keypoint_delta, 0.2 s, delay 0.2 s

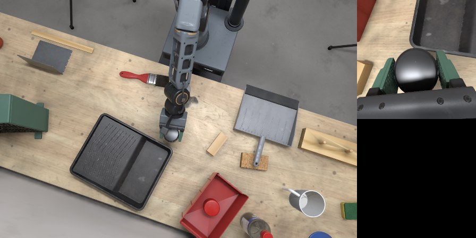R -29 1049 104, -12 71 -70, -99 0 17, 61. Camera 1173, 0 99 16, 100 0 0

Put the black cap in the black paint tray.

R433492447527498510533498482
